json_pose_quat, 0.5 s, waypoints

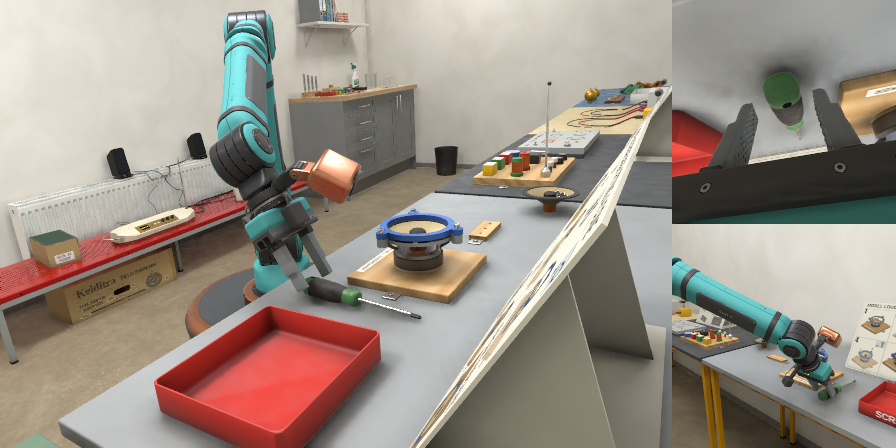R 734 -281 37, 50 19 -85, -35 94 0, 54. Camera 1368 -647 346, -80 53 -30, 57 82 -8
{"arm": {"position": [0.734, -0.281, 0.037], "rotation": [0.272, -0.173, 0.945, 0.049], "gripper": 0.054}}

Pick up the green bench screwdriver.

{"arm": {"position": [0.745, -0.276, 0.017]}}
